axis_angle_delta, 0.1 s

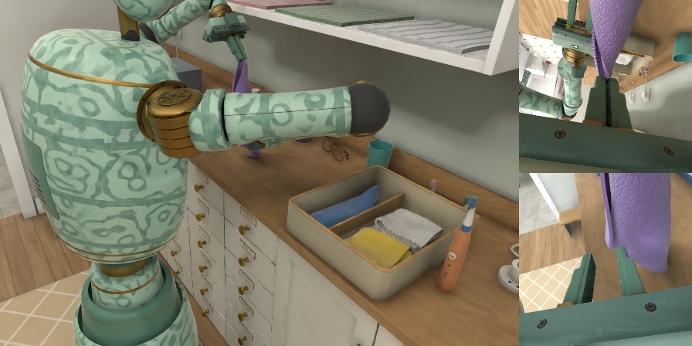R 366 8 139, 10 90 -42, 99 -11 1, 26. L 426 90 328, 0 -75 -66, 100 0 0, 2. Base. Camera -200 -855 600, 52 70 -49, 81 -58 3

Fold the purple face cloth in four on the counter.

right position: 0.1 0.8 -0.4
left position: 0.0 0.0 0.0; rotation: -0.09 -0.02 -1.00 0.1; gripper: 0.3
